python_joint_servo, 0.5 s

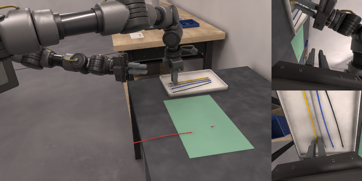R joints 92 32 -115 46 -65 18 151, 681 -425 24, 14 5 -99, -66 -74 -13, 9. L joints 53 -18 -79 56 0 4 -41, 525 -377 124, 26 -97 0, 0 0 100, 13. Torso joints 674. Camera -179 -920 494, 68 57 -46, 61 -79 -8
right.servo_j([1.605, 0.552, -2.002, 0.810, -1.130, 0.309, 2.640])
right.gripper.move(0.009)
left.servo_j([0.933, -0.322, -1.385, 0.983, -0.003, 0.062, -0.717])
left.gripper.move(0.013)
torso.move(0.674)

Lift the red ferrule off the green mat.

right.servo_j([1.744, 0.660, -2.162, 1.010, -1.089, 0.366, 2.194])
right.gripper.move(0.014)
left.servo_j([0.934, -0.322, -1.385, 0.985, -0.003, 0.059, -0.717])
